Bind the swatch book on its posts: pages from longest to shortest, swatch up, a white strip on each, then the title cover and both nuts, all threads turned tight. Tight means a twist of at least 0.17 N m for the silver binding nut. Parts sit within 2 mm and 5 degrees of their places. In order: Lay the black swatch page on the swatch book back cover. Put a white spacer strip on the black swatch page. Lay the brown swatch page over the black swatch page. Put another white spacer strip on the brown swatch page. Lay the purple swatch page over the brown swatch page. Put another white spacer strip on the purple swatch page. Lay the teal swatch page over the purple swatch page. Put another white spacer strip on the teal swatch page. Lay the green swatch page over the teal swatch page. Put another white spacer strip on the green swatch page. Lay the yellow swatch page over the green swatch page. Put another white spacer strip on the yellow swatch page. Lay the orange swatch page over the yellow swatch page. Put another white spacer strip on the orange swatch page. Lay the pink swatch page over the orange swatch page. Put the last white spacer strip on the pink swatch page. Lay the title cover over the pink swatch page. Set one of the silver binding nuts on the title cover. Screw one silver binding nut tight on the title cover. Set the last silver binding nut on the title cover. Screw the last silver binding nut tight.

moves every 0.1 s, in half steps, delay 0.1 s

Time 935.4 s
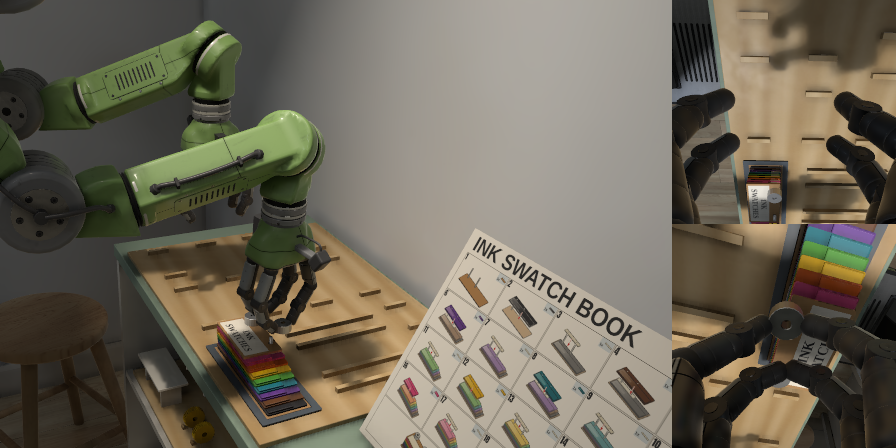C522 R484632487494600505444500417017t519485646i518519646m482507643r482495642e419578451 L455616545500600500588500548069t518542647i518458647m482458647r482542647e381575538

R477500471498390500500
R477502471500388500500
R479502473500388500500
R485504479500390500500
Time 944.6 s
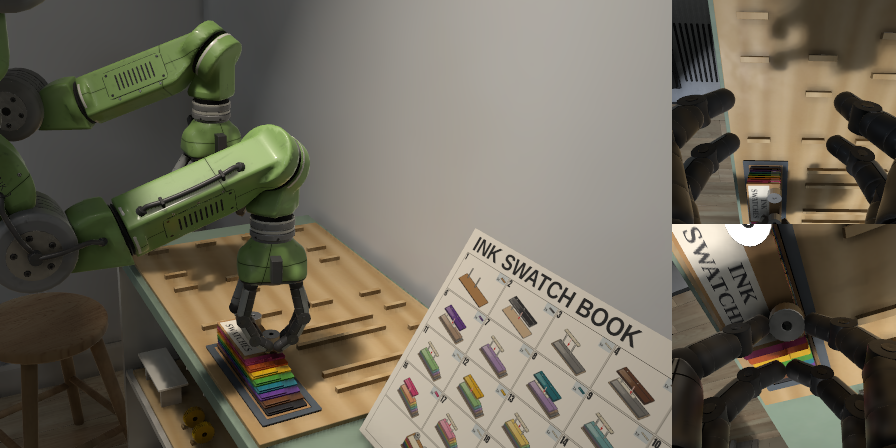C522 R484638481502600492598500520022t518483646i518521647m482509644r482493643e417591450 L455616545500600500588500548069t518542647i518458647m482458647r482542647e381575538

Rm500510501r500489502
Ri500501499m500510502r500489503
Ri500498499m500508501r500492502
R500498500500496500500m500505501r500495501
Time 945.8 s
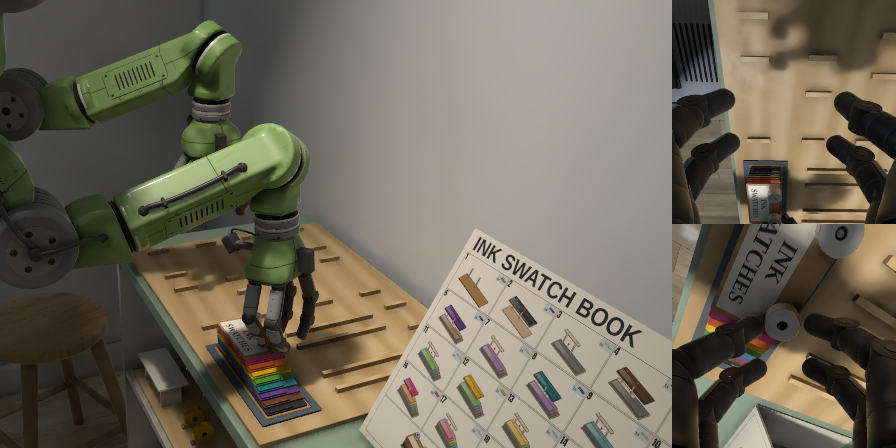C522 R489637484508600498529500596027t518478646i518522646m482521646r482478647e417589450 L455615545500600500588500548069t518542647i518458647m482458647r482542647e381575538

R497498518500382500500
R493498516500382498500
R489500514500384500500
R485500513500384500500
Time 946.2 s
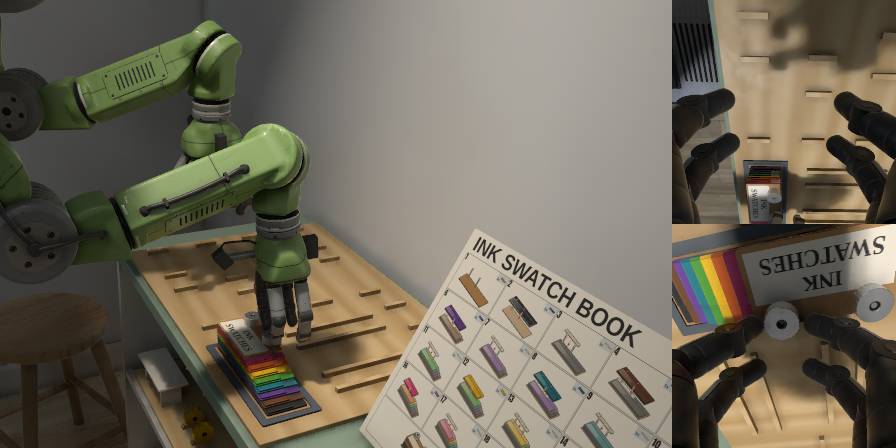C522 R488637488507600504448500585027t518478646i518522646m482521646r482478647e416588450 L455616545500600500588500548069t518542647i518458647m482458647r482542647e381575538

R484498511500382500500
R482498507500384500500
R482498503500384500500
R480500499500382500500
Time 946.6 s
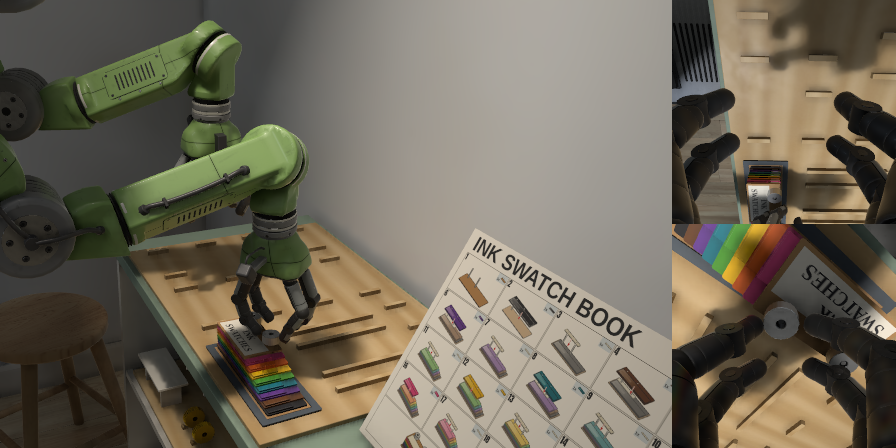C522 R485637490501600508402500519027t518478646i518522646m482521646r482478647e416585450 L455616545500600500588500548069t518542647i518458647m482458647r482542647e381575538

R480498495500382500500
R480500491500382500500
R484498487500384500500
R487500485500382500500
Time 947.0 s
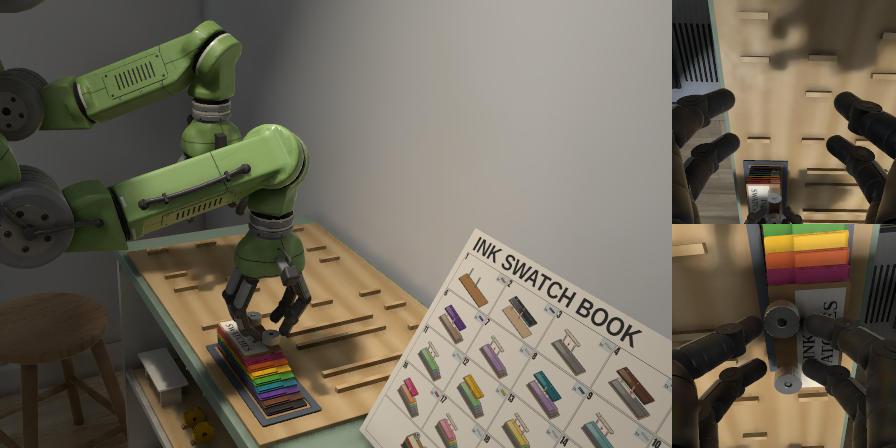C522 R481637489495600506421500439027t518478646i518522646m482521646r482478647e416582449 L455616545500600500588500548069t518542647i518458647m482458647r482542647e381575538

R489498484500382500500
R493498484500382500500
R497500482500384500500
R501502482500382500500
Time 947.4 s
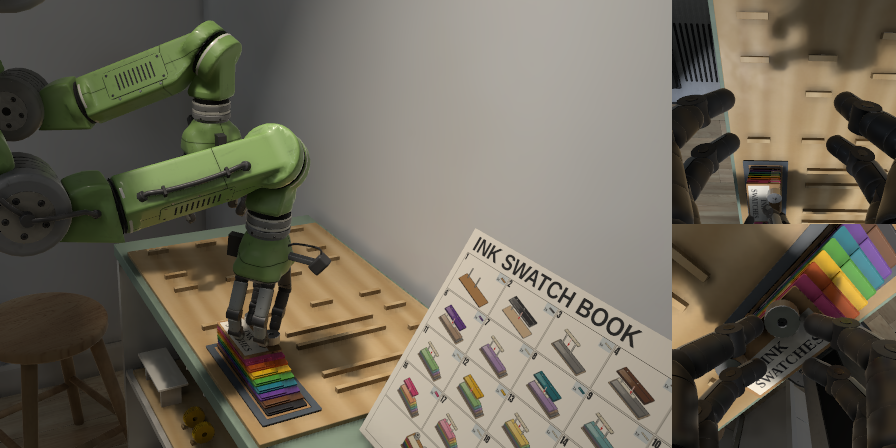C522 R479637486492600501493500400027t518478646i518522646m482521646r482478647e416578449 L455616545500600500588500548069t518542647i518458647m482458647r482542647e381575538

R505502482500382500500
R507502484500388500500
R504500490500426498500
R500500496500470500500
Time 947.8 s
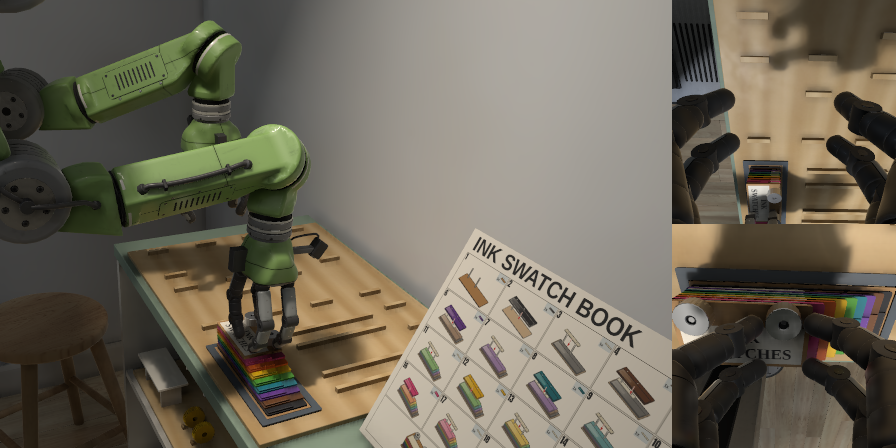C522 R481638482494600495567500425027t518478646i518522646m482521646r482478647e416575449 L455616545500600500588500548069t518542647i518458647m482458647r482542647e381575538

R498498498500494500500
hold
Rt500502500i500498500m500499500r500502500e500486500 Le500502500
Rt500504500i500496500m500496500r500505500
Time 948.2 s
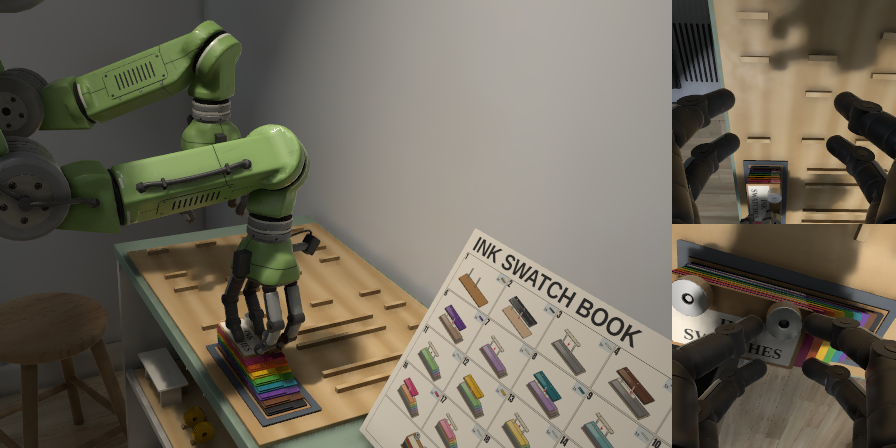C522 R481638482494600494571500430027t518478646i518522646m482521646r482478647e416574449 L455616545500600500588500548069t518542647i518458647m482458647r482542647e381575538

R498498500500504500500t500504500i500496500r500505500
R496498502500524500500t500504500i500496500m500496500r500505500
R494498506500552498500t500499500i500501500m500496500
R492500512500584498500t500503499i500496498m500497499r500504498
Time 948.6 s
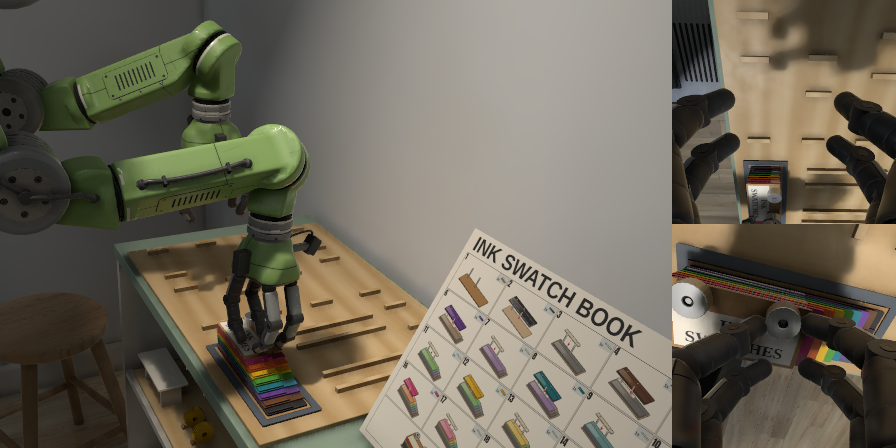C522 R480637482494600495563500422021t518482647i518519647m482517646r482484647e416574449 L455616545500600500588500548069t518542647i518458647m482458647r482542647e381575538

R491498516500608500500t500508497i500488496m500491497r500510496
R495498518502618500500t500514495i500481493m500485494r500517493
R499498518500620500500t500514494i500481492m500485493r500515493
R503498518500622500500t501515494i500481492m500489495r500511495
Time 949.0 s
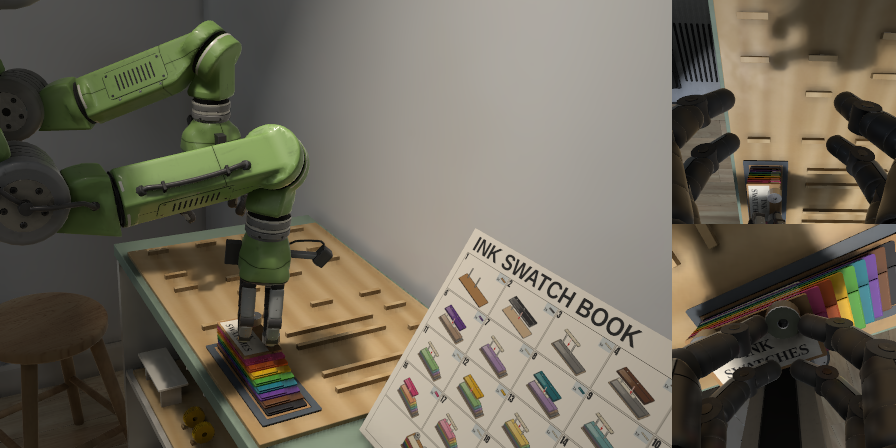C522 R479638486492600501492500400018t518483646i518517646m482507643r482495642e416578449 L455616545500600500588500548069t518542647i518458647m482458647r482542647e381575538

R507498516500620500500
R509498514500622498500i500481493
R512498510500622498500
R514500507502620500500
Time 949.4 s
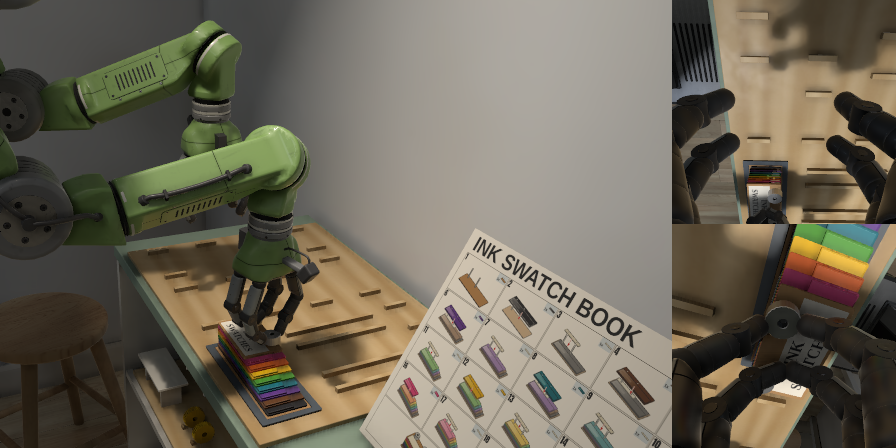C522 R481638490496600506418500442017t519483646i518516646m482507642r482495642e416582449 L455616545500600500588500548069t518542647i518458647m482458647r482542647e381575538

R516500503502620500500
R516500499500622500500
R516500497500622500500
R514500493500622500500
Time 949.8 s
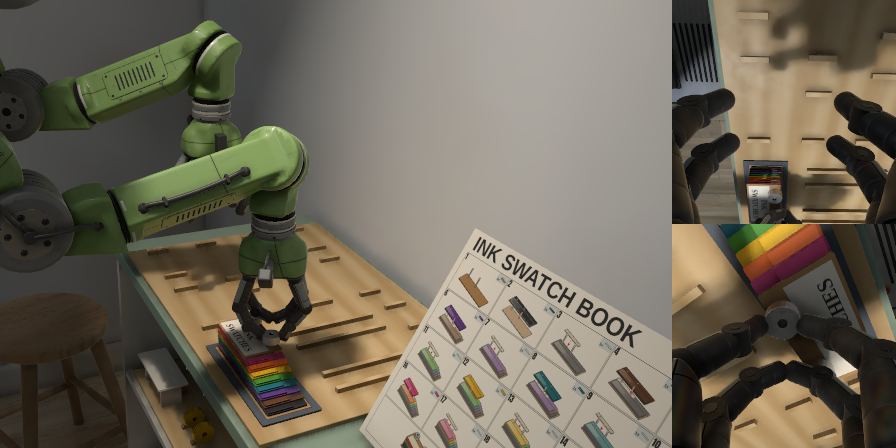C522 R485637490502600508403500524017t519483646i518516646m482507642r482495642e416586450 L455616545500600500588500548069t518542647i518458647m482458647r482542647e381575538

R512500488500620500500
R509500484500620500500
R505500482500622500500
R501500482500622500500
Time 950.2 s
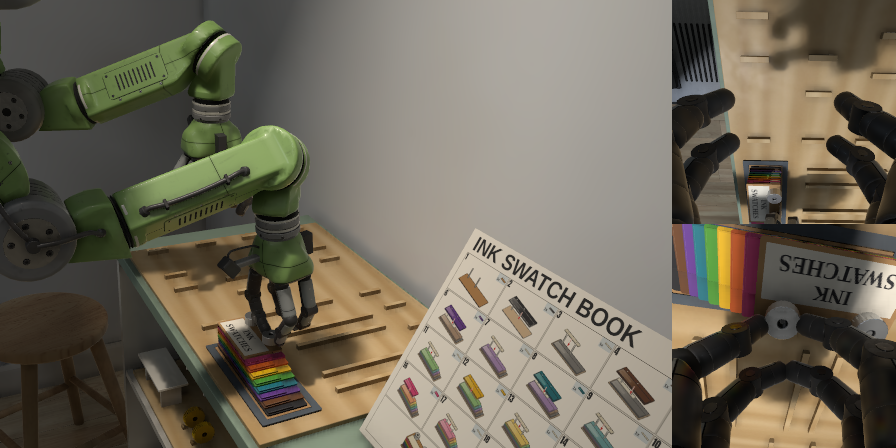C522 R488637488508600504456500590017t518483646i518516646m482507642r482495642e417588450 L455616545500600500588500548069t518542647i518458647m482458647r482542647e381575538

R499500482500620500500
R495500482500620500500
R491500482500620500500
R487500485500622500500
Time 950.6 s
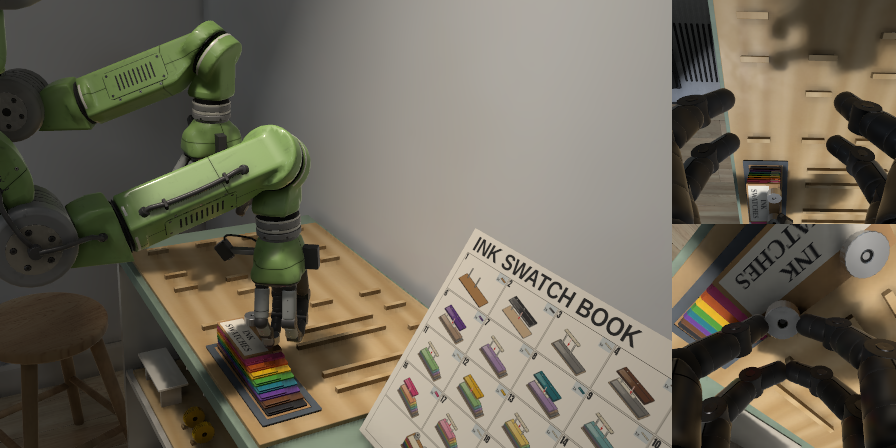C522 R489638483508600497539500592017t518483646i518516646m482507642r482495642e417590450 L455616545500600500588500548069t518542647i518458647m482458647r482542647e381575538

R484500487500616500500
R486498493500578500500
R492498498500532500500
Rt500513496i501484494m500494498r500506498
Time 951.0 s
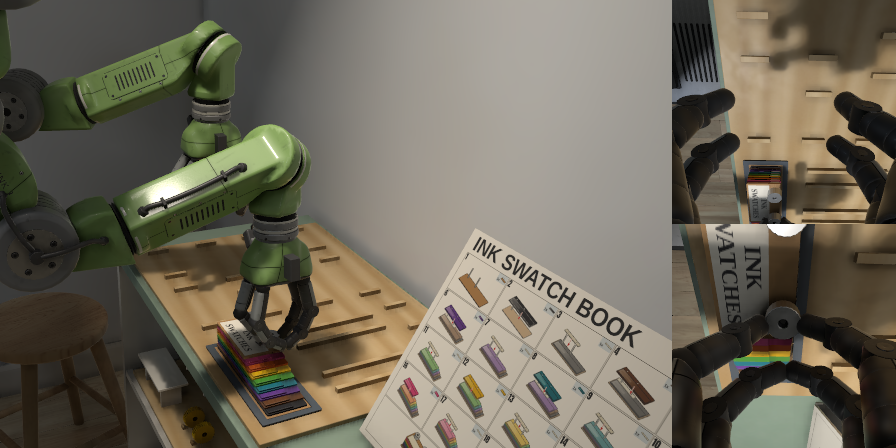C522 R486638481505600493588499548017t518483646i518517646m482507642r482495642e417591450 L455616545500600500588500548069t518542647i518458647m482458647r482542647e381575538

Rt500514495i501482493m500492497r500507497
Ri501481492m500491496r500508496
Ri501480492
Ri501480492
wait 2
Rt500512495i501484494m500493497r500507497
Rt500504498i500494498m500497499r500503499
Rt500499500i500501500m500501500r500499500
Rt500499500i500501500m500501500r500499500
Rt500498500i500501500m500502500r500498500
Rt500498500i500502500m500502500r500498500
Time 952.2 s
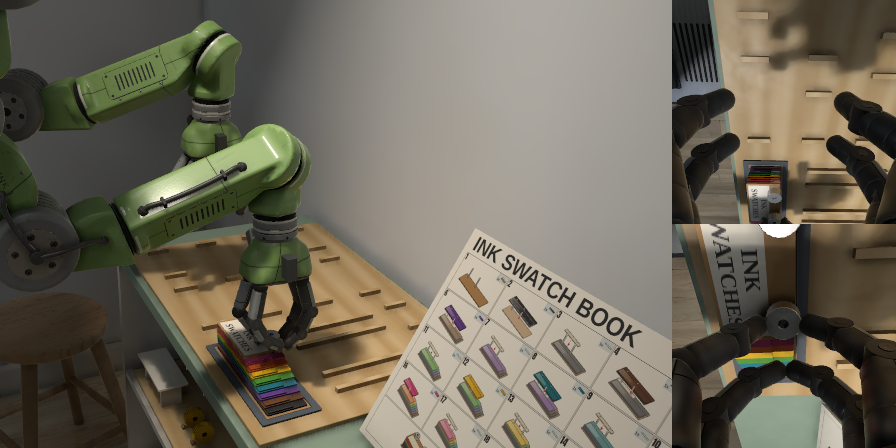C522 R486638481504600493588500548022t518481647i518519647m482509643r482493643e417591450 L455616545500600500588500548069t518542647i518458647m482458647r482542647e381575538

Rt500496500i500504500m500504500r500496500
Rt500498500
Ri500502500m500506502r500492502
Rm500507503r500491503
R500498500500498500500i500499500m500508503r500491503
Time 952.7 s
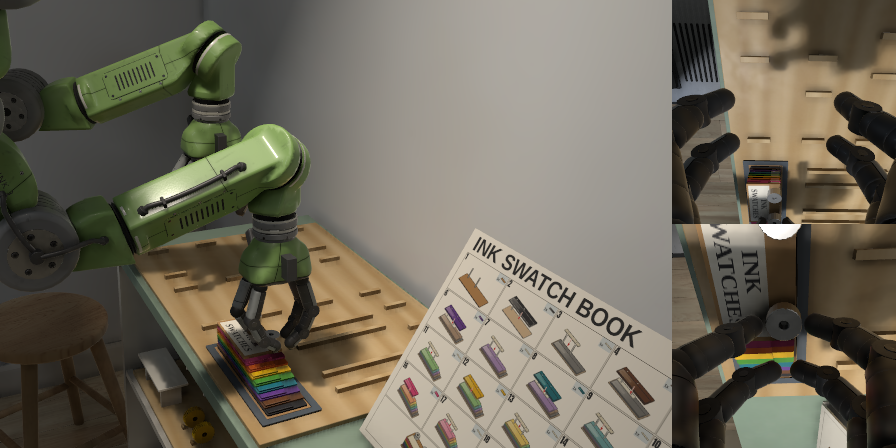C522 R486638481504600493588500548028t518478647i518522647m482514644r482488644e417591450 L455616545500600500588500548069t518542647i518458647m482458647r482542647e381575538

R502498502500476500500r500493502
R506496504500448500500m500504501
R508496510500416500500
R509496514500392500500
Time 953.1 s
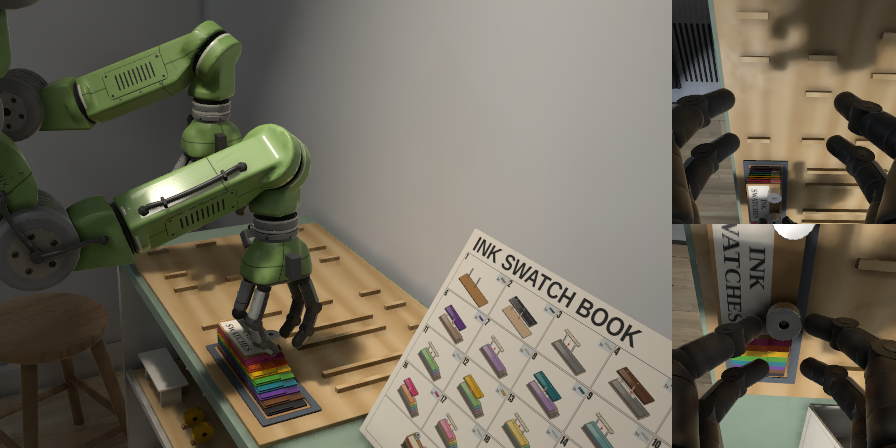C522 R487637482506600494573500568027t518478647i518522647m482521647r482480646e417590450 L455616545500600500588500548069t518542647i518458647m482458647r482542647e381575538

R505498516500382500500m500501500r500499500
R501498516500380500500
R497498518500380500500
R495498518500380500500
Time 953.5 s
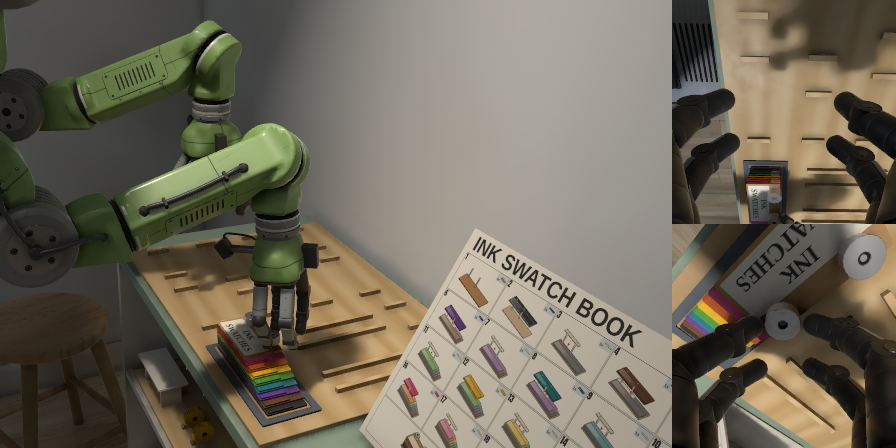C522 R489637486508600500498500600027t518478647i518522647m482522647r482479646e417589450 L455616545500600500588500548069t518542647i518458647m482458647r482542647e381575538

R491500516500378500500
R487498514500378500500
R484498511500380500500
R482498509500380500500
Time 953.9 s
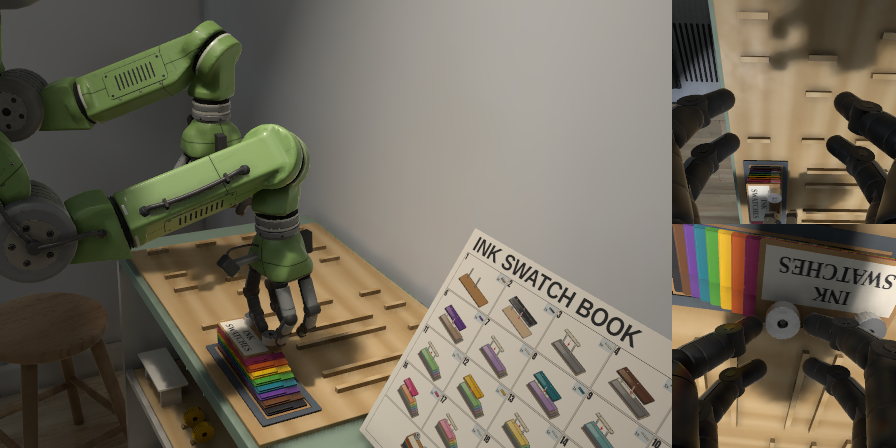C522 R487637489505600506422500563027t518478647i518522647m482522647r482478646e416587450 L455616545500600500588500548069t518542647i518458647m482458647r482542647e381575538

R480500505500380500500
R480500501500380500500
R480500497500378500500
R480498493500378500500
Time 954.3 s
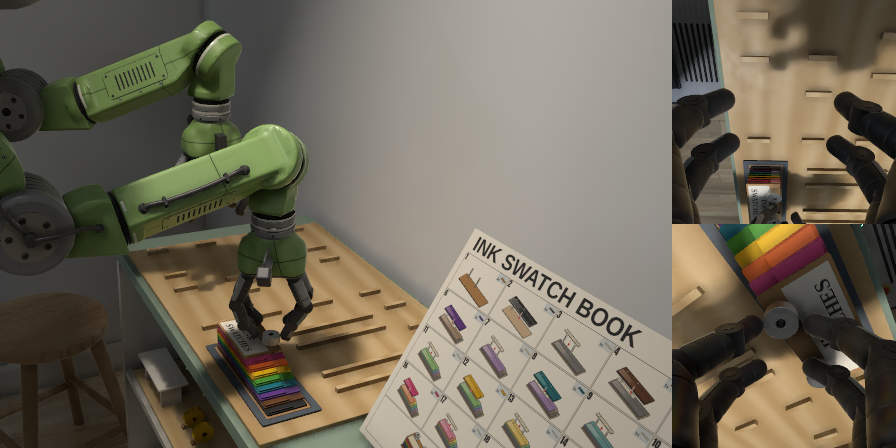C522 R483637490499600507402500482027t518478647i518522647m482522647r482478646e416584450 L455616545500600500588500548069t518542647i518458647m482458647r482542647e381575538

R482498489500380500500
R487498485500380500500
R489500484500378500500
R493500482500378500500
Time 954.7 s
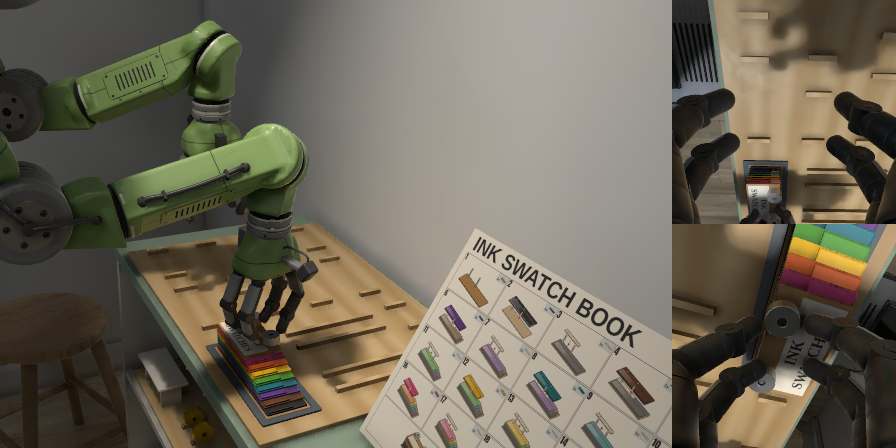C522 R480637488494600504450500413027t518478647i518522647m482522647r482478646e416581449 L455616545500600500588500548069t518542647i518458647m482458647r482542647e381575538

R497500480500380500500
R499500480500378500500
R505500482500378500500
R507502484498384500500
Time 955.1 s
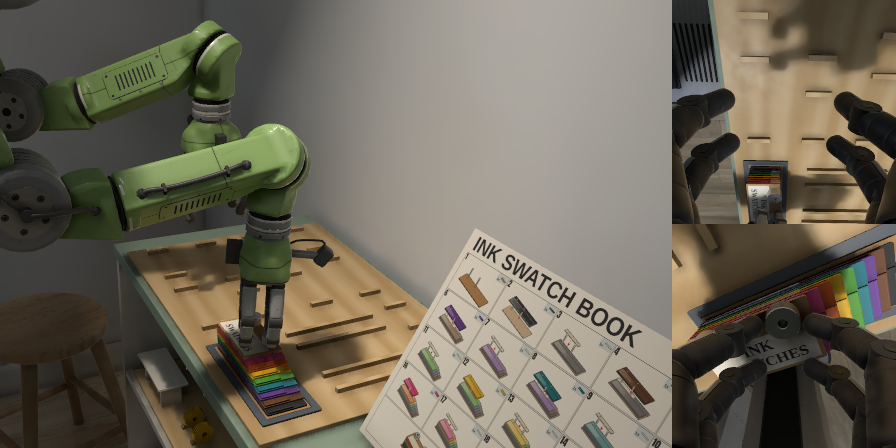C522 R479637484493600498534500406027t518478647i518522647m482522647r482478646e416577449 L455616545500600500588500548069t518542647i518458647m482458647r482542647e381575538

R504500490500424500500
R500500496500468500500
hold
hold
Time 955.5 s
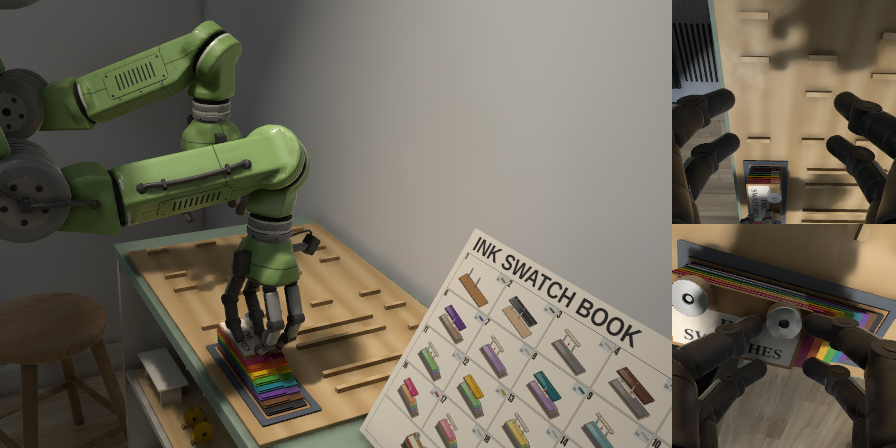C522 R481638482494600494572500431027t518478647i518522647m482522647r482478646e416576449 L455616545500600500588500548069t518542647i518458647m482458647r482542647e381575538

Rt500503500i500498500m500498500r500501500
R498498500500506498500t500505500i500495500m500495500r500504500
R496498504500528498500t500505500
R494498508500556500500t500501500i500495500m500495500r500504500
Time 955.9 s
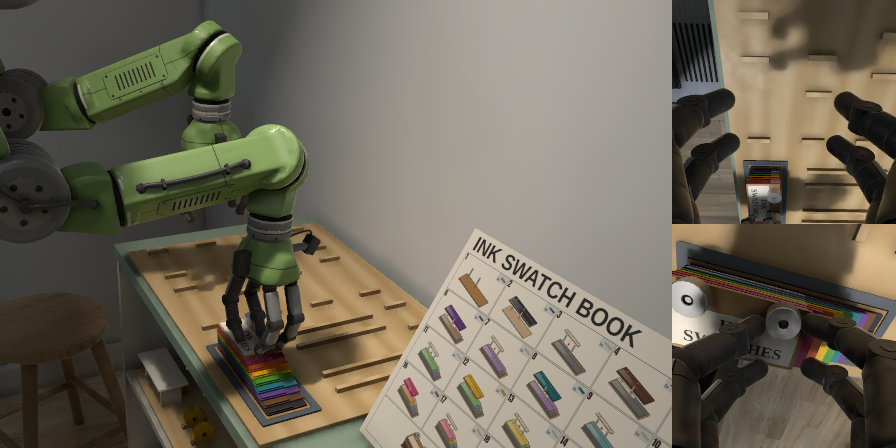C522 R480638482495600495566499425022t518481647i518519647m482518647r482481646e416576449 L455616545500600500588500548069t518542647i518458647m482458647r482542647e381575538

R492498512502588500500i500500499r500504501
R491500516502610500500t500507498i500492497m500493498r500506498
R493500518500618500500t500512496i500484494m500487495r500512495
R497500518500620500500t500515494i500479492m500483492r500517492
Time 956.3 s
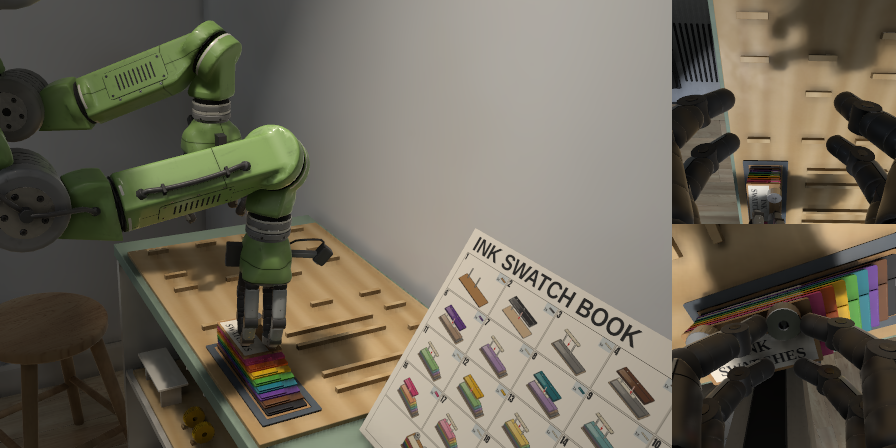C522 R479638486493600500501500400019t518483647i518518646m482511645r482488645e416579449 L455616545500600500588500548069t518542647i518458647m482458647r482542647e381575538

R503500518500622500500r500513494
R505498516502622500500t500515494i500478491m500491496r500509496
R509498514502622500500
R512498510500620500500
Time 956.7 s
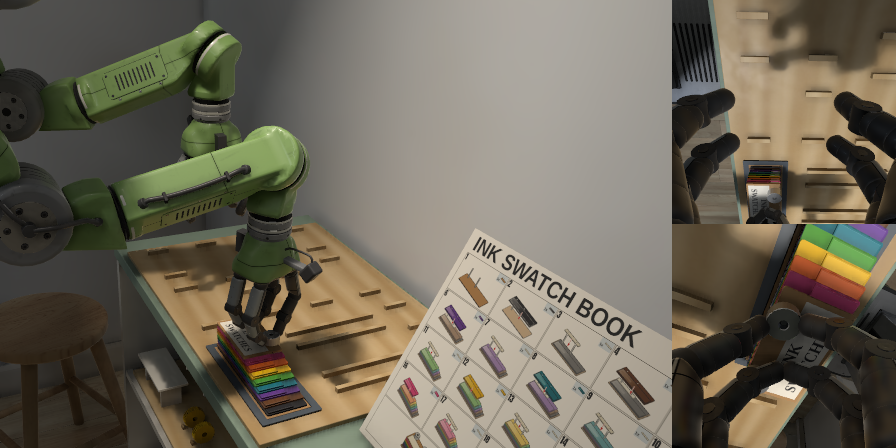C522 R481638489495600506424501435017t518484646i518517646m482505642r482493642e416584449 L455616545500600500588500548069t518542647i518458647m482458647r482542647e381575538

R514498509500620500500
R516498505500622500500
R516498501500622500500
R516498497500622500500
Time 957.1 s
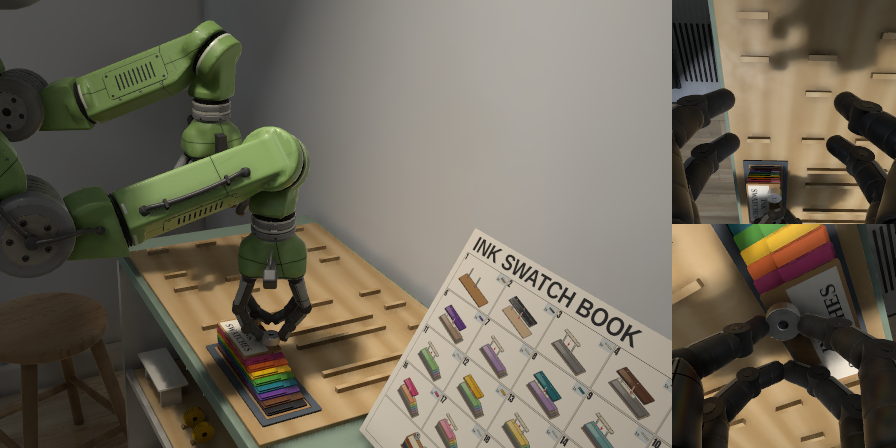C522 R485638490501600508401500516017t518483647i518517646m482505642r482493642e416587450 L455616545500600500588500548069t518542647i518458647m482458647r482542647e381575538

R514498493500620500500
R512498490500620500500
R511498486500622498500
R507498484500622498500
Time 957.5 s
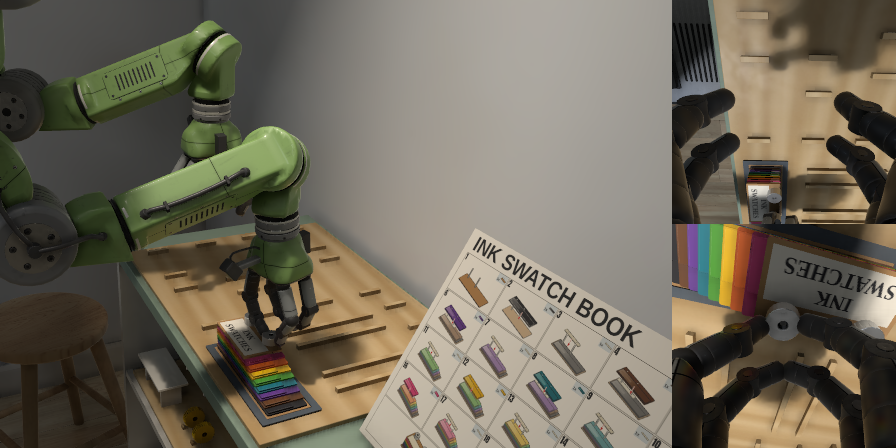C522 R488638488507600504448500585017t518483647i518517646m482505642r482493642e417589450 L455616545500600500588500548069t518542647i518458647m482458647r482542647e381575538

R503500482500622500500
R501500482502622500500
R495498482502622500500
R493498484500620500500
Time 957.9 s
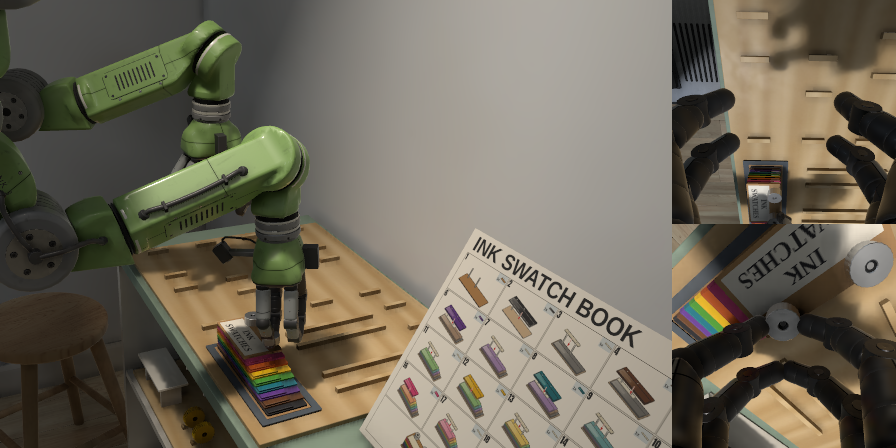C522 R488638484508600498532499595017t518483647i518517646m482505642r482493642e417591450 L455616545500600500588500548069t518542647i518458647m482458647r482542647e381575538

R489500486500620500500
R486498487500614500500
R490498494500574500500
hold
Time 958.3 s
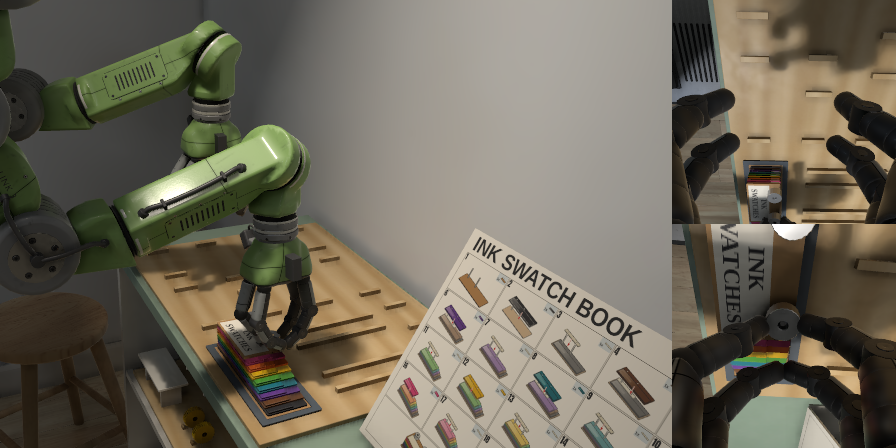C522 R486638481504600493587500548017t518483647i518517646m482505642r482493642e417592450 L455616545500600500588500548069t518542647i518458647m482458647r482542647e381575538

R498498500500504500500t501514495i500482493m500494498r500505498
Rt501515494i500480492m500493496r500507497
Rt501516494i499479492m500492496r500508497
hold
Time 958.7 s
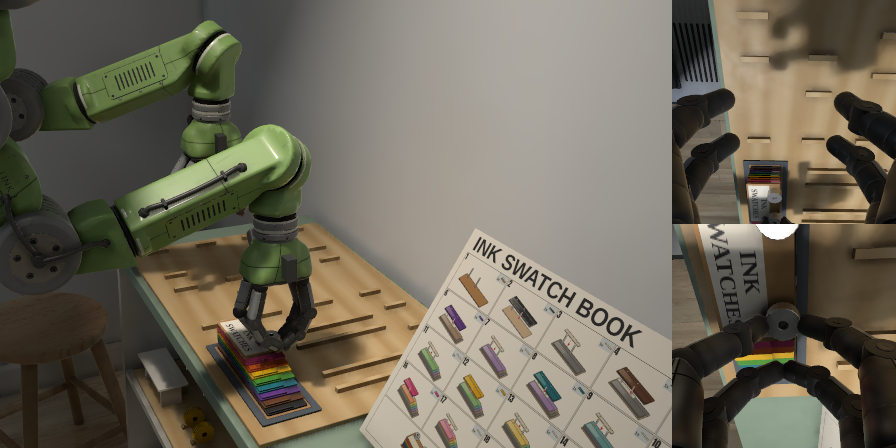C522 R486638481504600493588500547018t518483647i518517646m482505642r482493642e418592450 L455616545500600500588500548069t518542647i518458647m482458647r482542647e381575538

hold
Rt500511496i500485495m500494498r500506498
Rt500503499i500496499m500498499r500502499
Rt500499500i500501500m500501500r500499500
Rt500499500r500498500
Rt500498500i500502500m500502500r500498500
Rt500498500i500502500m500502500r500498500
Rt500496499i500504499m500508501r500493501
Rm500511502r500491502
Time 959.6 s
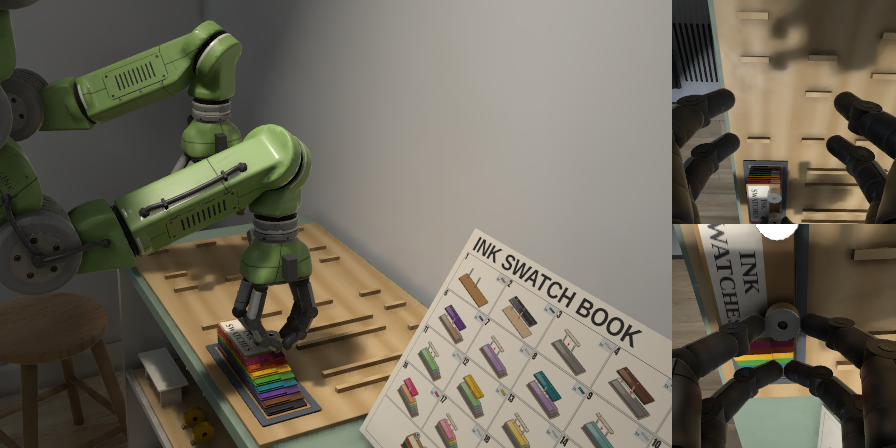C522 R486638482504600493588500547024t518480647i518520647m482508643r482490643e418592450 L455616545500600500588500548069t518542647i518458647m482458647r482542647e381575538

Rt500499500i500502500m500511503r500491503
Rm500508502r500493502
R498500500500494500500t500501500
R502498502500470500500m500503501r500497501
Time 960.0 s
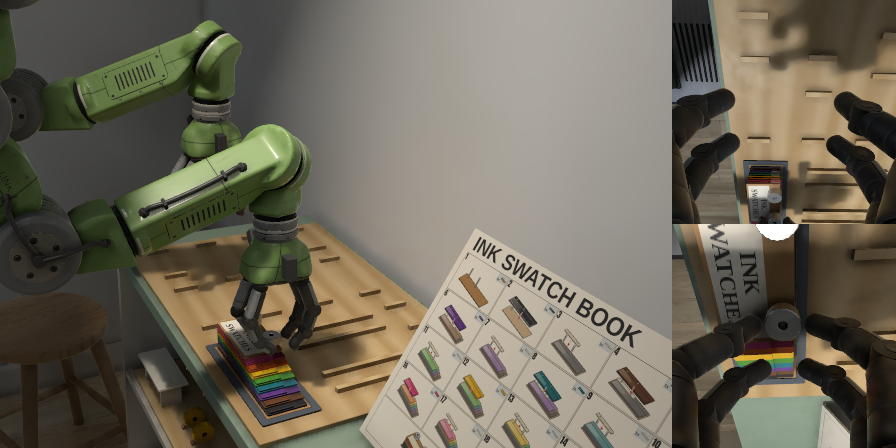C522 R486638481504600493588500547029t518478647i518523647m482519646r482481646e417592450 L455616545500600500588500548069t518542647i518458647m482458647r482542647e381575538

R506496504500440500500
R508496508500410500500
R507496514500390500500
R505496518500382498500
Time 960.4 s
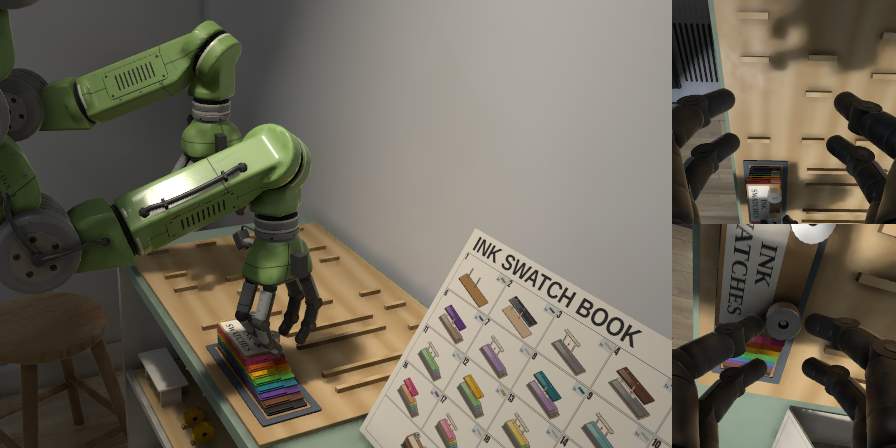C522 R488637483507600496556500583028t518478647i518522647m482521647r482479647e417591450 L455616545500600500588500548069t518542647i518458647m482458647r482542647e381575538

R503498518500380498500
R497500518500378500500
R495498516500378500500e498486498 Le500502500
R489498516500378500500
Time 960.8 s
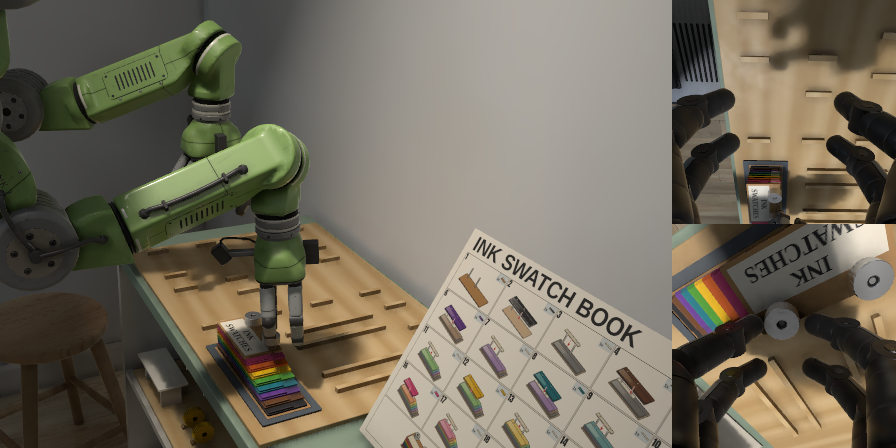C522 R488637487508600502473500596028t518478647i518522647m482521647r482479647e417589450 L455616545500600500588500548069t518542647i518458647m482458647r482542647e381575538

R487500514500378500500
R484500511500380498500
R482498507500380498500
R480498503500378500500
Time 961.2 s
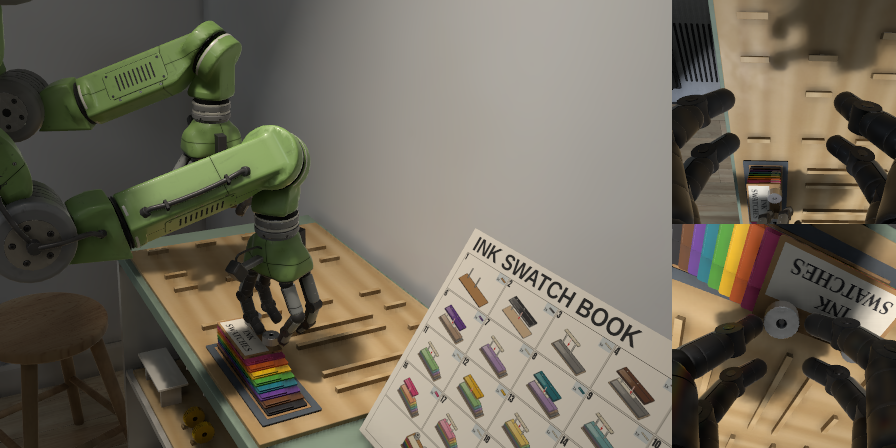C522 R486637490504600507409500541028t518478647i518522647m482521647r482479647e416587450 L455616545500600500588500548069t518542647i518458647m482458647r482542647e381575538

R480498499500378500500
R480500495500380500500
R480500493500378500500
R484498489500378500500
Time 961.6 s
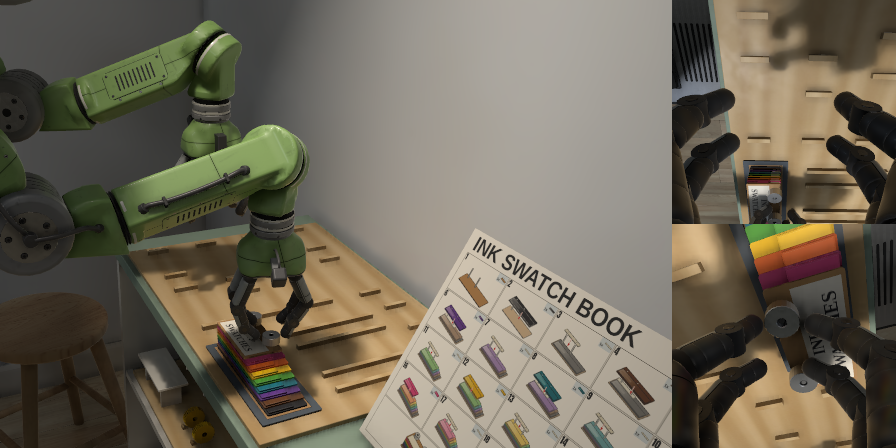C522 R482637490497600507410500457028t518478647i518522647m482521647r482479647e416584450 L455616545500600500588500548069t518542647i518458647m482458647r482542647e381575538

R487498485500378500500
R491498482500378498500
R493500482500378498500
R497500482500380500500
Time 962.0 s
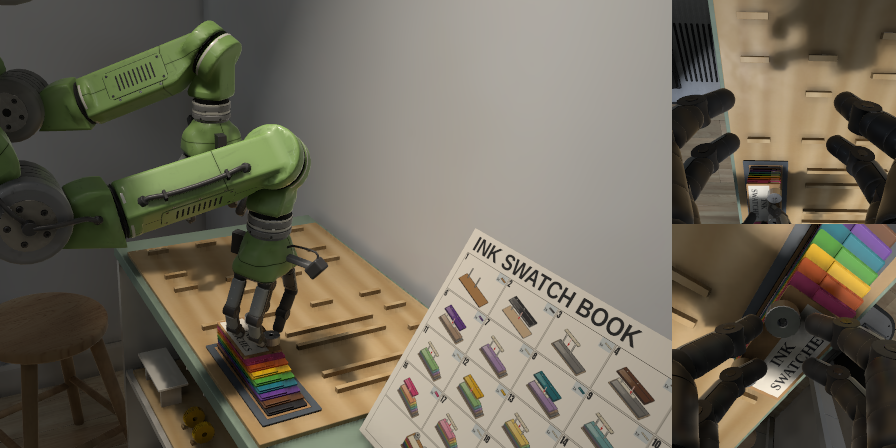C522 R479637487493600502475501403028t518478647i518522647m482521647r482479647e416581449 L455616545500600500588500548069t518542647i518458647m482458647r482542647e381575538

R501502482498380500500
R507502482498378500500
R507502484500390500500
R504500490500432500500
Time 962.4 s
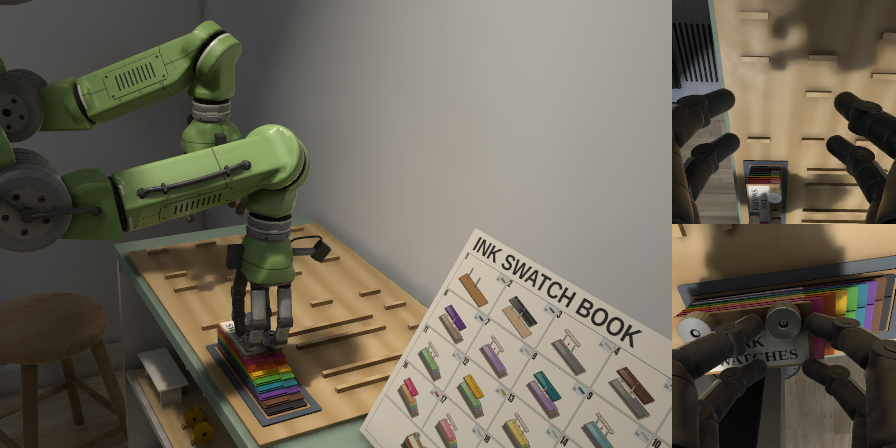C522 R480638483494600495558500418028t518478647i518522647m482521647r482479647e416577450 L455616545500600500588500548069t518542647i518458647m482458647r482542647e381575538

R500500496500474500500
hold
R498498500
Rt500503500i500496500m500497500r500504500
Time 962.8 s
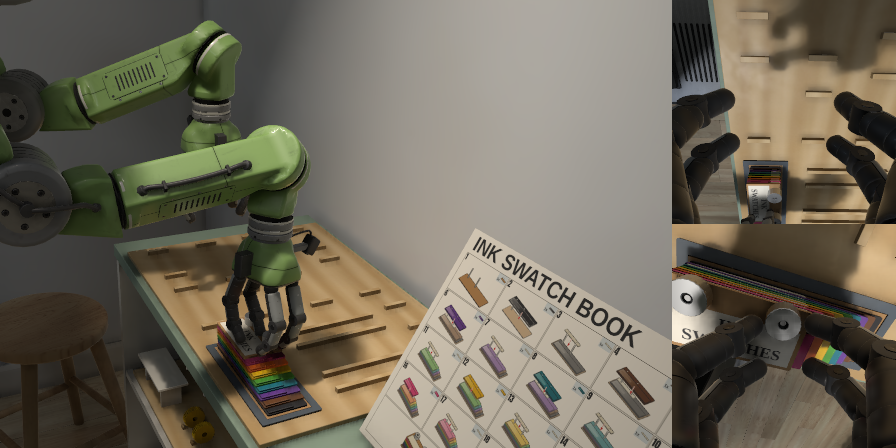C522 R481638482495600494573500432028t518478647i518522647m482521647r482479647e416577449 L455616545500600500588500548069t518542647i518458647m482458647r482542647e381575538

Rt500505500i500495500m500495500r500505500
R496498502500506500500t500505500i500495500r500505500
R494498504500530500500t500502500i500495500m500495500r500504500
R492500508500560498500t500504498i500492497m500494498r500507498
